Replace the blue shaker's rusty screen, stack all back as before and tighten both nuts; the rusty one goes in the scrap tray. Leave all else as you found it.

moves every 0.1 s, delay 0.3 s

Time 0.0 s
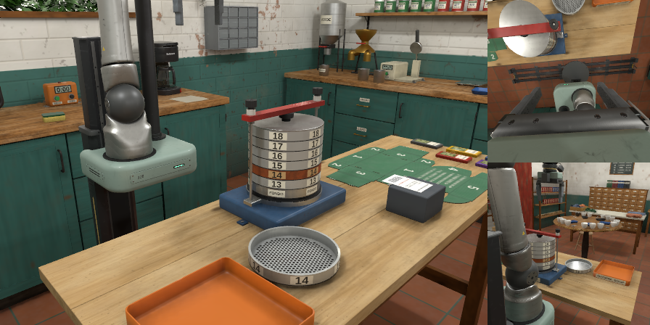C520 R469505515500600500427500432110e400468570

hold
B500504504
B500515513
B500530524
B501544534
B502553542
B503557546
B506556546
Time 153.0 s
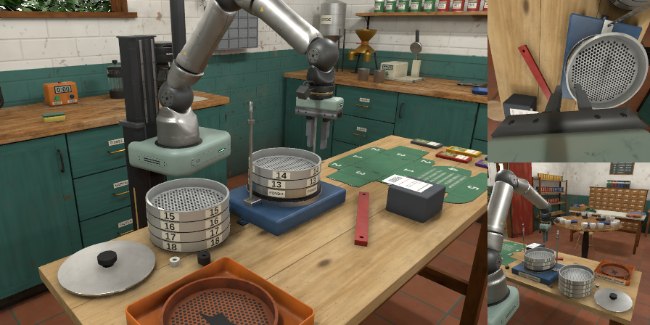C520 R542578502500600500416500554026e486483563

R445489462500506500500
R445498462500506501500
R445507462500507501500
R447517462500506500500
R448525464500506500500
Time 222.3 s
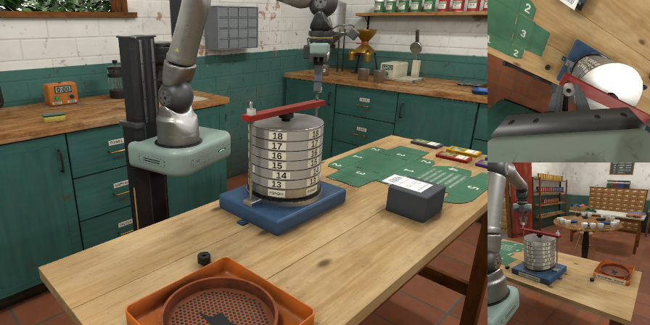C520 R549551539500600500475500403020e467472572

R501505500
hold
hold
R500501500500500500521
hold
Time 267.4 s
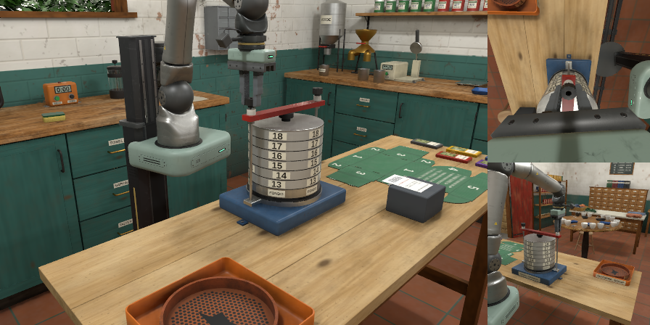C520 R500551494500600500431500573026e454470568

R500501500500557500500
R500501500500553500500
R500501500500533500500
R500501500500512500500
hold
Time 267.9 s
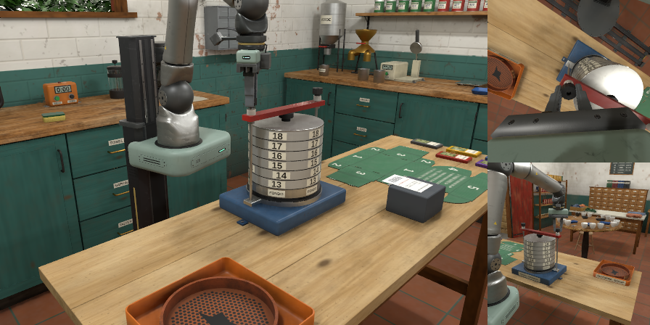C520 R500551494500600500532500595026e455470569

hold
R500501500500496500511
R500501500500489500500
R500500499500470500500
R500499500500451500500
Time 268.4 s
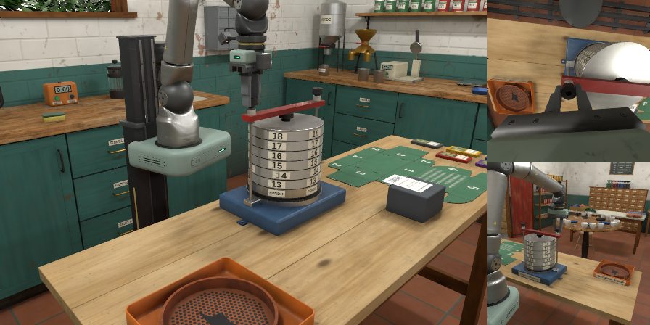C520 R500551494500600500559500581026e455470569

R500500500500443500500
R500500500500441500500
R500500500501441500500
R500500500501441500500
R500500500500442500500
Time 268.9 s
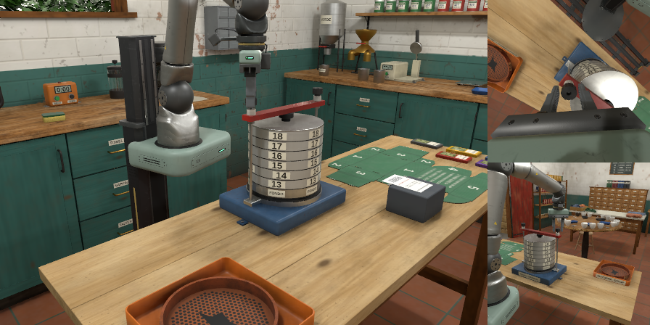C520 R500552494500600500497500600037e454470569

R500500500500442500500
R499500500500441500500
R500500500500441500500
R500500500500441500500e495500496
R500500500500441500500
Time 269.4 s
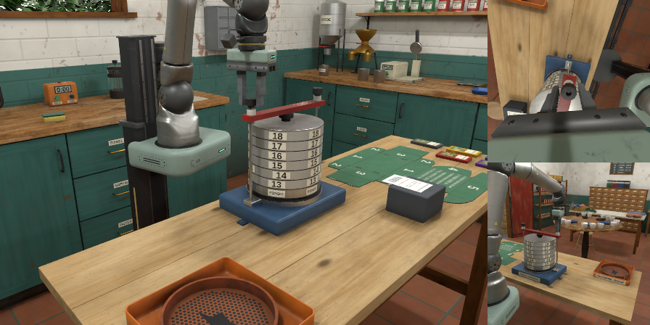C520 R500552494500600500409500541037e454470568

R499500499500442500500
R501500500500442500500
R501500500501441500500
R499500500500441500500
R500500500500441500500
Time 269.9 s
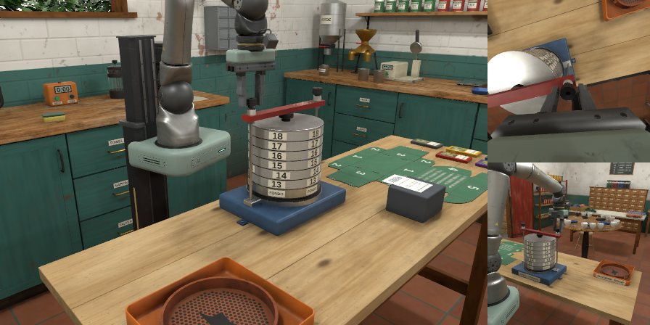C520 R500552494500600500423500436037e452470567

R500500500500442500500
R500500500500441500500
R499500501500441500500
R500500501500441500500
R500500499500442500500
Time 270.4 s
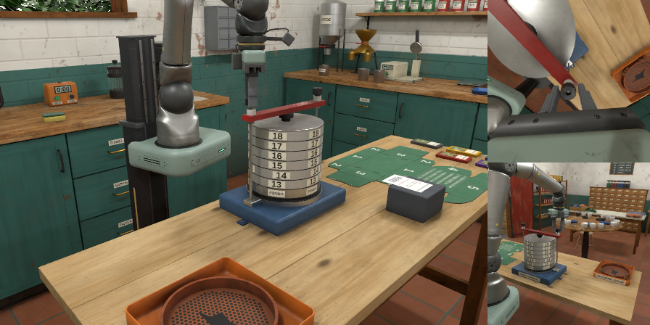C520 R500552494500600500524500403037e451470566

R500500500500441500500
R500500500500445500500
R500500500500463500500
R500500500500483500463
R500500500500494500500
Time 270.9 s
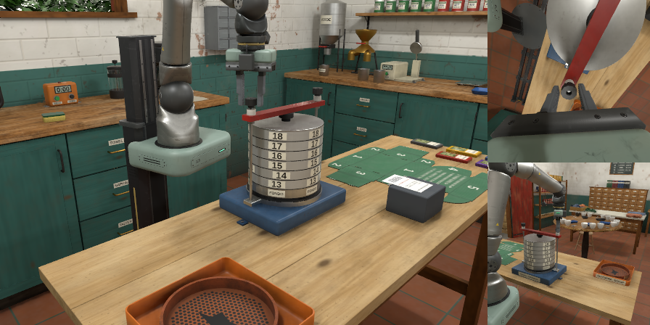C520 R500552494500600500598500480037e450470566

hold
hold
R500500500500504500500
R500500500500524500500
R500500500500544500500
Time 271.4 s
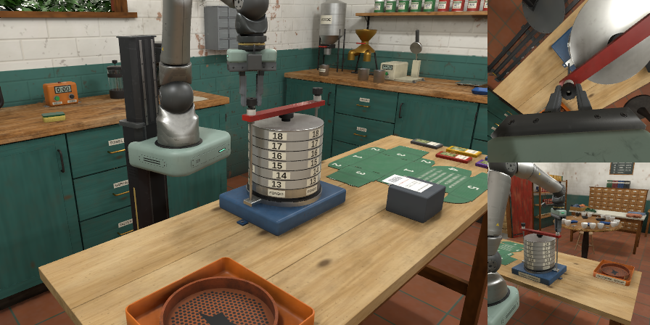C520 R500552494500600500599500516026e450470566

R500500500500553500500
R500500500500555500500
R500500500500556500500
R500500500500556500500
R500500500500555500500
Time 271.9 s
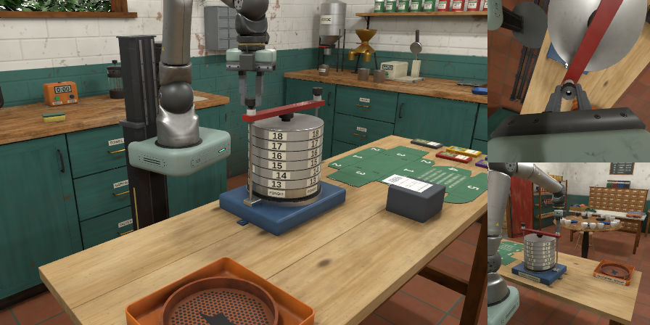C520 R500552494500600500592500461026e450470566

R500500500500555500500
R500500500500556500500
R500500500500556500500
R500500499500555500500
R500500499500555500500
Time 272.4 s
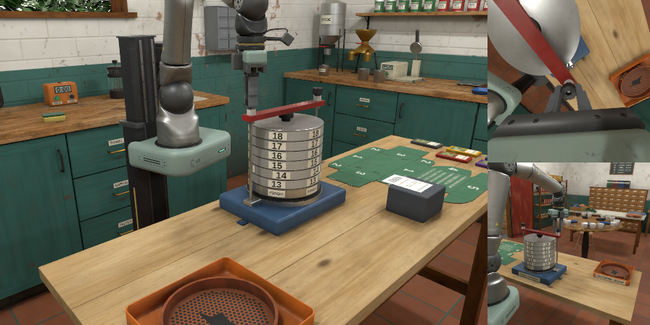C520 R500552494500600500512500401026e451470567

R500500499500556500500
R500500499500556500500
R500500499500555501500
R500500499500555501500
R500500499500556500500
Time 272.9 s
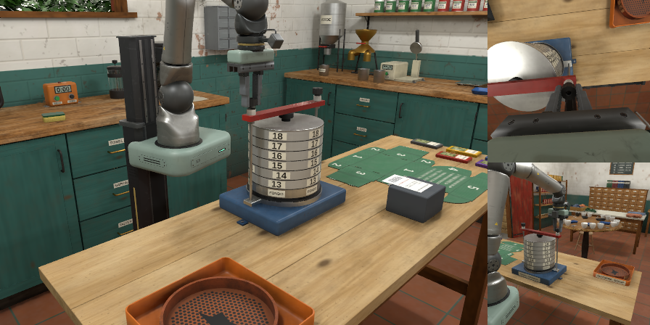C520 R500552494500600500419500441026e452470567

R500500499500556500500
R499500499500556501500
R499500499500555500500
R499500499500555500500
R499500499500556501500
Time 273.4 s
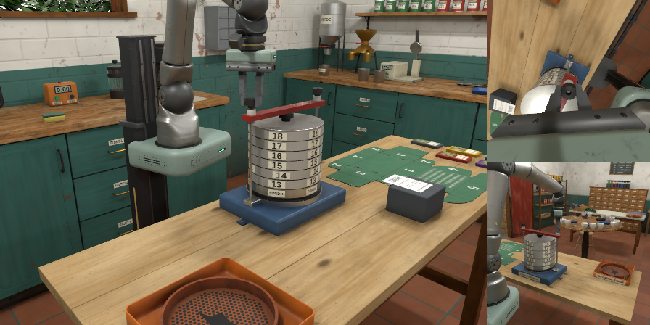C520 R500552494500600500409500542026e453470568

R499500499500556500500
R499500499500556500500
R499500500500555500500
R499500500500551500500
R499500500500532500500e499500498
